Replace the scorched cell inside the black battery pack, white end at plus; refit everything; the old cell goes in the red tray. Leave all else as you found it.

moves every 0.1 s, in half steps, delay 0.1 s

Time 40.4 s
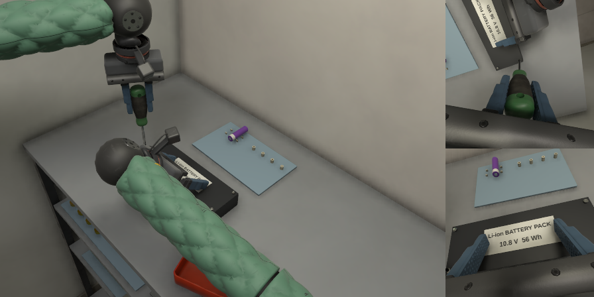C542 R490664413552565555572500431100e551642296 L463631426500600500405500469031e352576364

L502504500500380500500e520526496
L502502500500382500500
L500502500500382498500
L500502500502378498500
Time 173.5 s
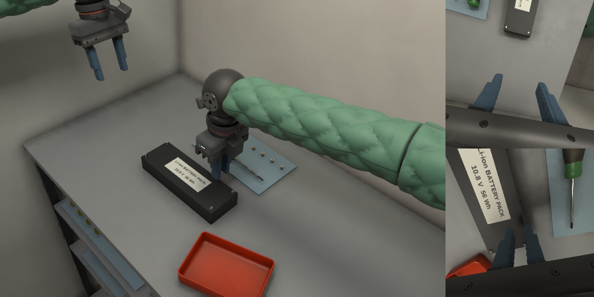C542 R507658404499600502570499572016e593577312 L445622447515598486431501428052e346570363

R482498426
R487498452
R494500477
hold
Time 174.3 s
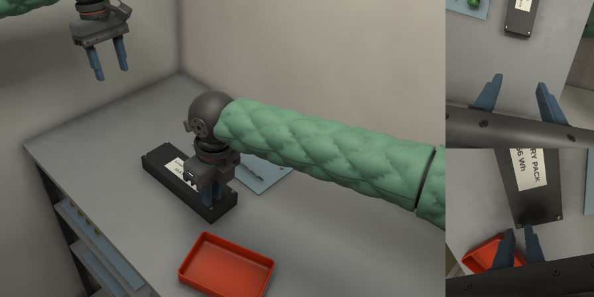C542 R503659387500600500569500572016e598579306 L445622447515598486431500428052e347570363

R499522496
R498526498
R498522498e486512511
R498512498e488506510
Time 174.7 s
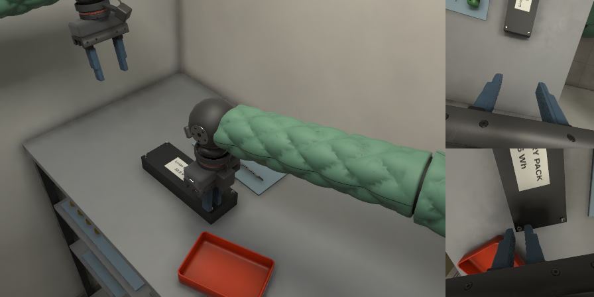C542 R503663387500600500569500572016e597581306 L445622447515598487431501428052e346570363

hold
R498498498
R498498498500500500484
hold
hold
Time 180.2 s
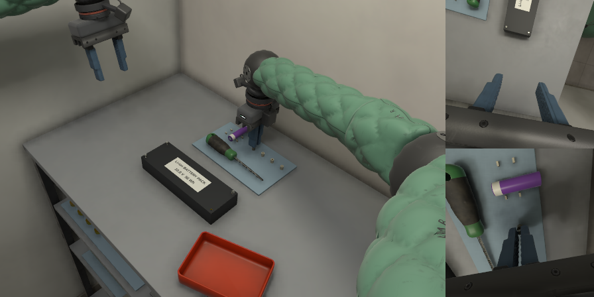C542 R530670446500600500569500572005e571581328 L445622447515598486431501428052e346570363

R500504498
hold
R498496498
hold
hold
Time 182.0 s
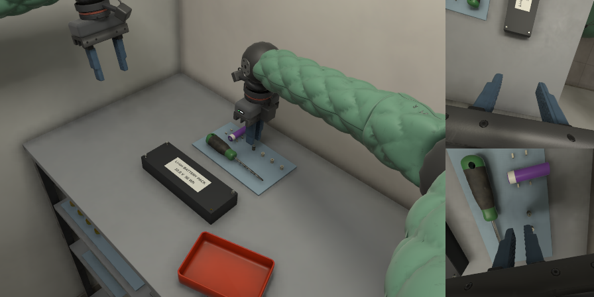C542 R527661439500600500569500572014e577577325 L445622447515598486431501428052e346570363

R461486379500500500500e551506456
R458492376e545508457
R459498382e536510463
R461500389e528514466
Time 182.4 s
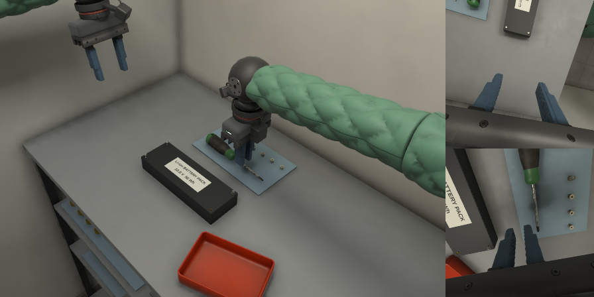C542 R520658415500600501569499572014e591576314 L445622447515598487431501428052e346570363

R469500414e516512479
R479498445e504510491
R489498474e494508503
hold
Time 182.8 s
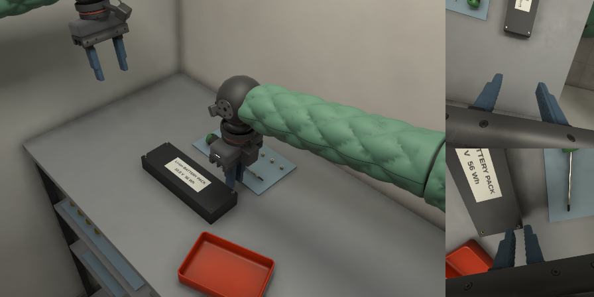C542 R515658400500600501569499572014e598576307 L445622447515598487431501428052e346570363

hold
hold
R498502498
R498510498
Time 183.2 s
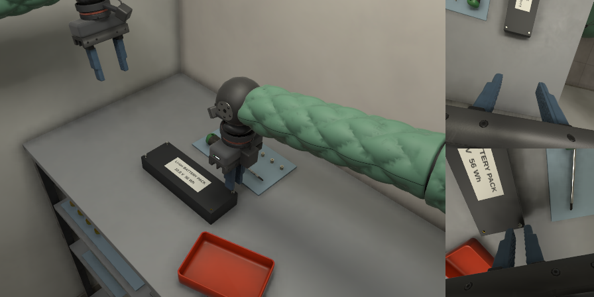C542 R515659399500600500569500572014e598576307 L445622447515598486431500428052e346570363

R498522498
R500528498
R500522498
R498514498
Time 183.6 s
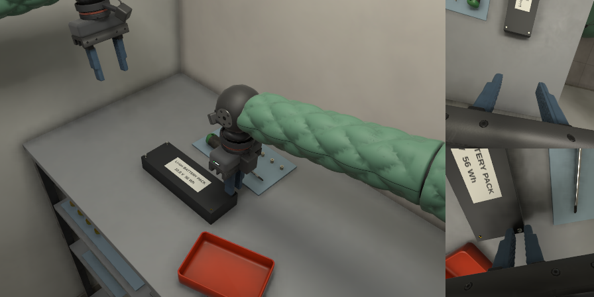C542 R515664399500600500569500572014e597578307 L445622447515598487431501428052e346570363

hold
hold
hold
R498496498500500500485
hold
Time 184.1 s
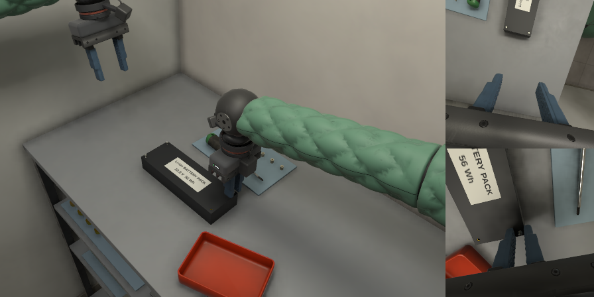C542 R515665399500600500569500572014e597579307 L445622447515598487431501428052e346570363

hold
hold
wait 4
R500492498
R500486498
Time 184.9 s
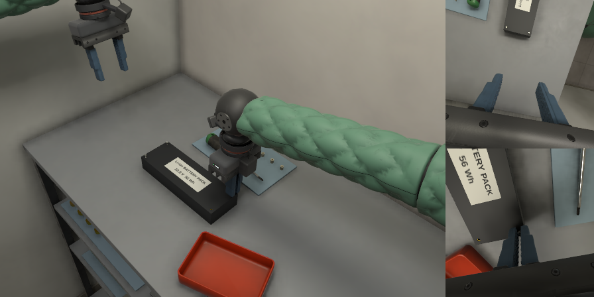C542 R515665400500600500569500572005e597580307 L445622447515598486431501428052e346570363

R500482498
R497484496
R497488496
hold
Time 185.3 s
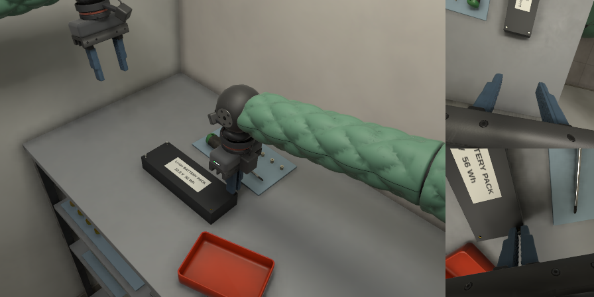C542 R515663399500600500569500572005e597579307 L445622447515598486431501428052e346570363

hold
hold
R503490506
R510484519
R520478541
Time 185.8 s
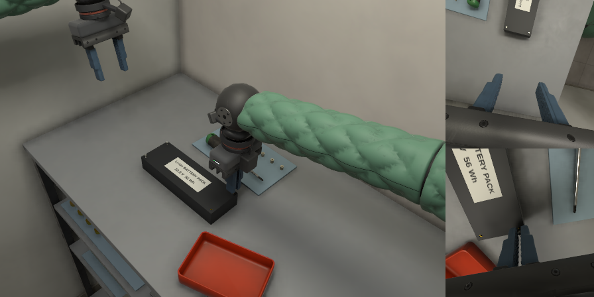C542 R515662400500600500569500572005e598578307 L445622447515598486431501428052e346570363

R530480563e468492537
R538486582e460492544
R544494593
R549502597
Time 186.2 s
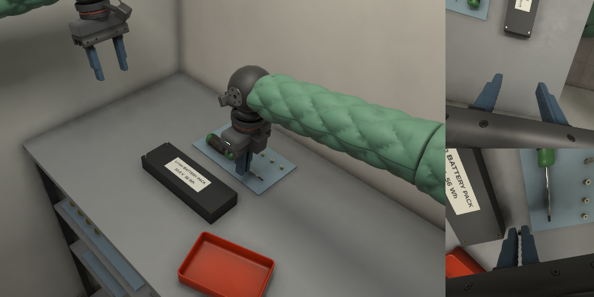C542 R521659412500600499569501572006e594576311 L445622447515598487431501428052e346570363

R549508597
R545516589
R536522573e430516550
R525522548e439512544
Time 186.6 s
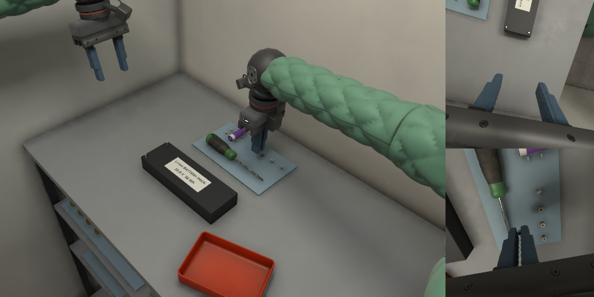C542 R532662434499600499569501572005e582577321 L445622447515598486431500428052e346570363

R516518530e449516532
R506508511
L499496496
hold
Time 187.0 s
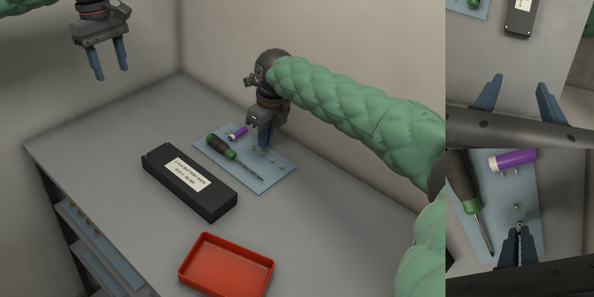C542 R535665440500600500569500572005e579578323 L445622447515598486431501428052e346570363

hold
R498500498
R498506498
R500514498
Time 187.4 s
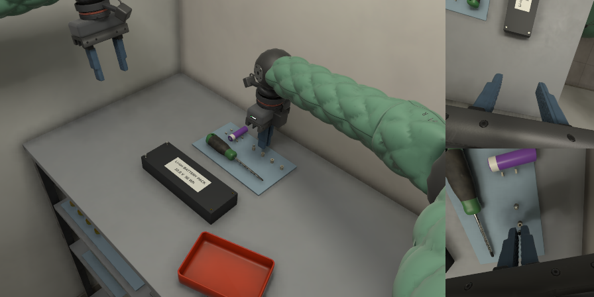C542 R535666440500600500569500572005e579578324 L445622447515598487431501428052e346570363

R500518498
R499516496
R497512496
R498508498
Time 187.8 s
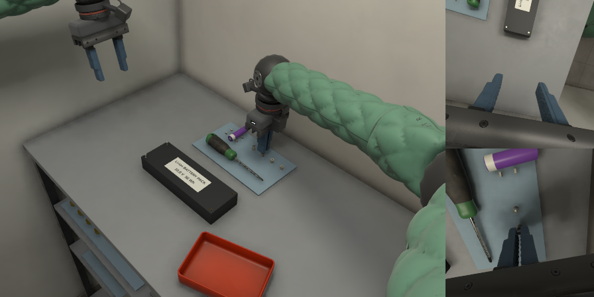C542 R535670440500600500569500572005e578580324 L445622447515598486431501428052e346570363

R498504498
hold
hold
R500498498500500500510
R500498498500500500509
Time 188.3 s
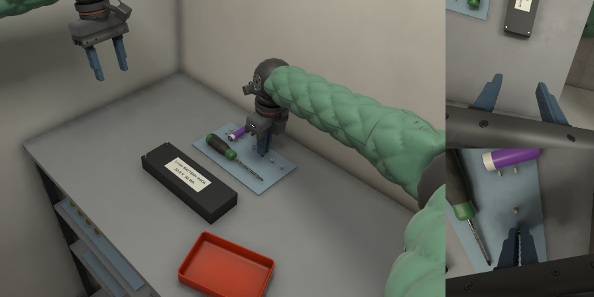C542 R535671440500600500569500572005e577581324 L445622447515598487431501428052e346570363

hold
R498496498
R498492498
R498486498
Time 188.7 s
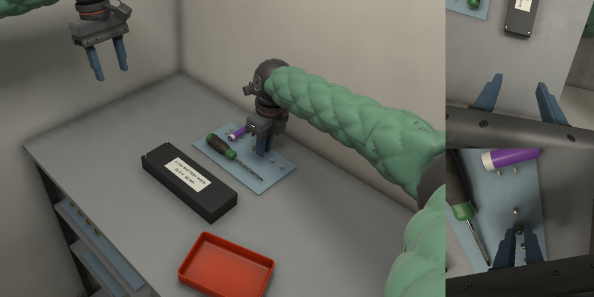C542 R535671440500600500569500572014e577581324 L445622447515598486431501428052e346570363

R497476496
R497464496
R485456497
R465452499e474486523
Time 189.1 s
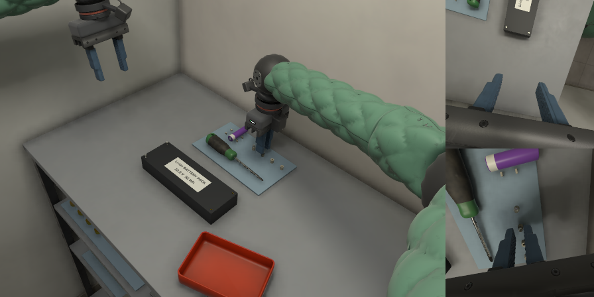C542 R535668440500600500569500572014e578580323 L445622447515598486431501428052e346570363

R432456497e461490532
R402464498e446498537
R379476497e431508544
R369488496e421514546
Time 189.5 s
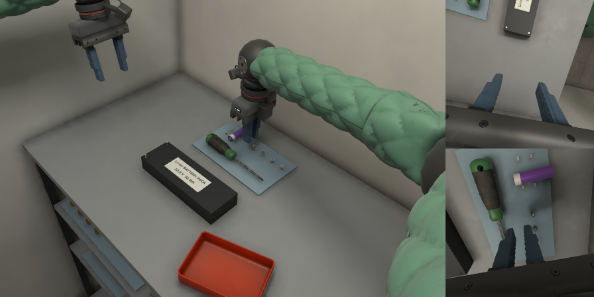C542 R523660440500600500569500572014e576576326 L445622447515598486431500428052e346570363

R371496496e417518544
R369498496e411516545
R373496496e409514544
R379496495e410514540
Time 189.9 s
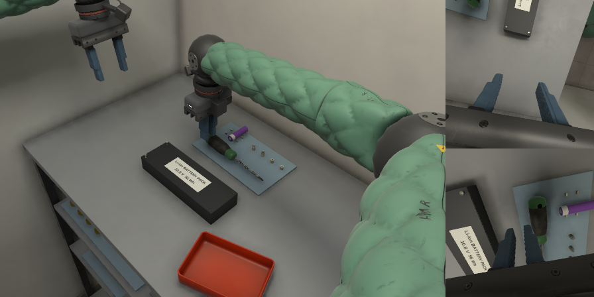C542 R496659439500600500569500572014e564577334 L445622447515598486431501428052e346570363

R401496494
R432498495
R465496499
R487498498
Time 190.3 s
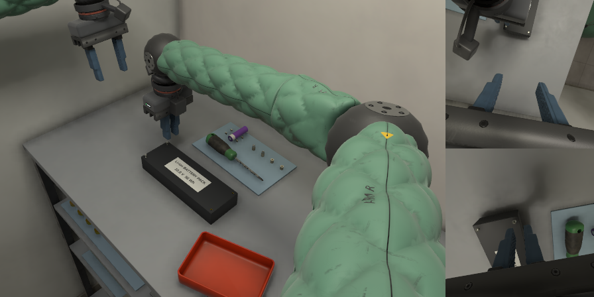C542 R475658439500600500569500572014e552579339 L444622447515598486431501428052e346570363

hold
hold
hold
hold
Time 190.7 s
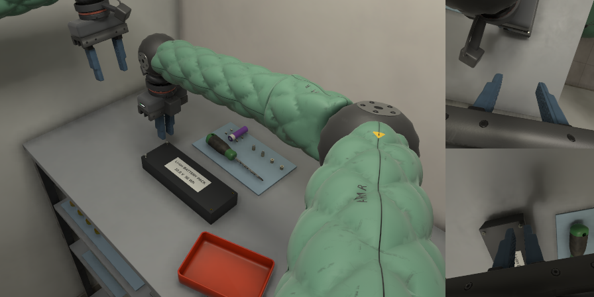C542 R474659439500600500569500572014e551579339 L444622447515598486431501428052e346570363

hold
R503496495
hold
R504496497
hold
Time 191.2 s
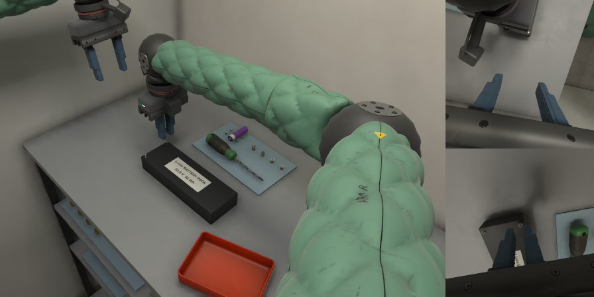C542 R474658439500600500569500572014e551579339 L444622447515598486431501428052e346570363

hold
R502504498
R502512498
R501522496
R502526498
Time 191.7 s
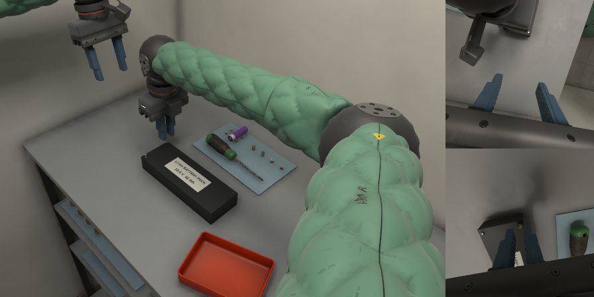C542 R474660439500600500569500572014e551580339 L444622447515598486431501428052e346570363

R502522498
R502512498
hold
hold
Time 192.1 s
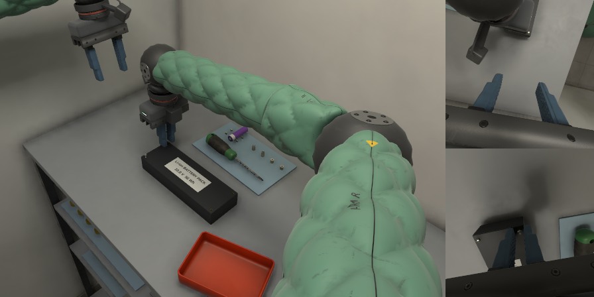C542 R474665439500600500569500572014e550582339 L444622447515598486431501428052e346570363

R502496498500502500486
hold
hold
hold
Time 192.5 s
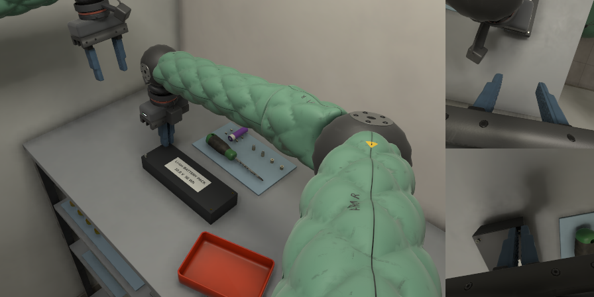C542 R474665439500600500570500572005e549582339 L444622447515598486431501428052e346570363

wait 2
R502492498
R502488498
R500484498
R499484496
hold
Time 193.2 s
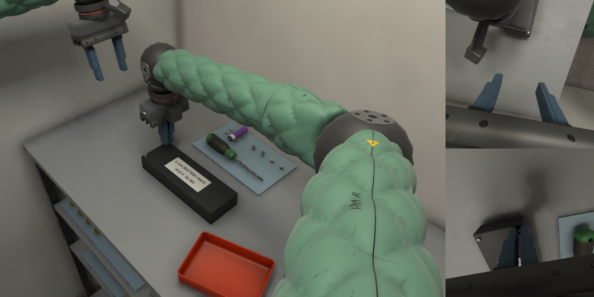C542 R474664439500600500570500572005e550582339 L444622447515598486431501428052e346570363

R502492498
hold
hold
R513490495e489498504
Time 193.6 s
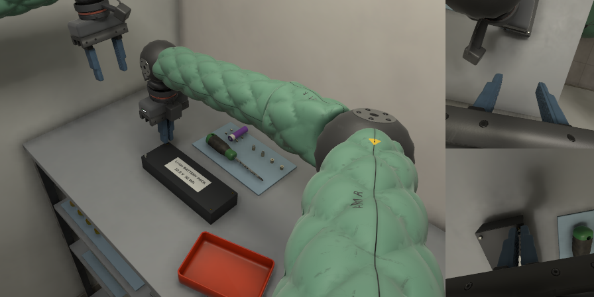C542 R474662439500600500570500572005e550581339 L444622447515598486431501428052e346570363

R531482494e504492499
R564476494e525490491
R592478491
R614486488
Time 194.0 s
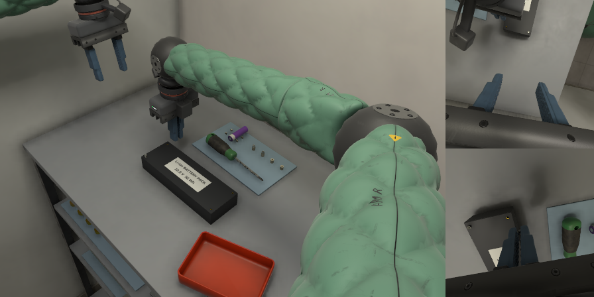C542 R483659438500600500570500572005e555579338 L444622447515598486431501428052e346570363

R626494486
R626500486e549502470
R628500488e547500469
R626502490e541500470
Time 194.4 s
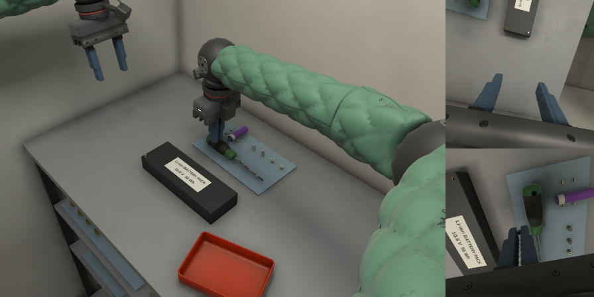C542 R508659436500600500570500572005e571577330 L445622447515598487431501428052e346570363

R626506488e536504473
R614514488e525510479
R598522490e513516483
R570526493e499518492
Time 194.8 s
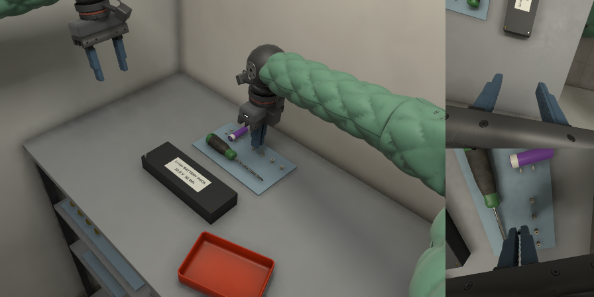C542 R533661435500600500570500572005e583576322 L445622447515598487431501428052e346570363

R540518496
R516510497
hold
hold
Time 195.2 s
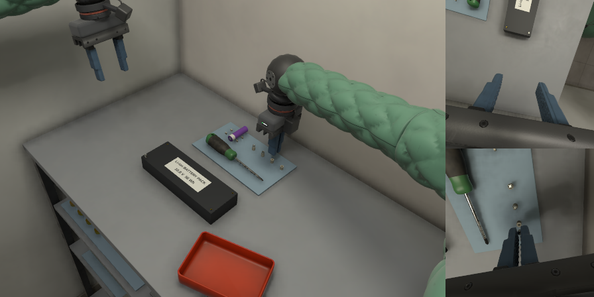C542 R541666434500600500570500572005e586578318 L445622447515598486431501428052e346570363

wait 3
R498496498
R496496499
hold
hold
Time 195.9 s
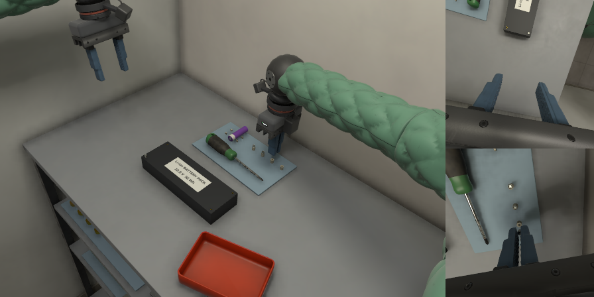C542 R541666434500600500570500572005e586578318 L445622447515598486431501428052e346570363

hold
R499500496
R499504496
R499512496
R498516498
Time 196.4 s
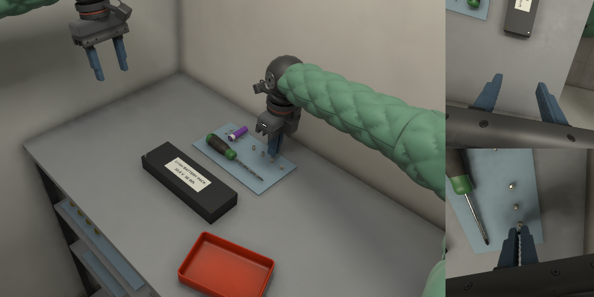C542 R541666434500600500570500572005e586578318 L445622447515598487431501428052e346570363

R498516498
R498512498
R498508498
R498504498
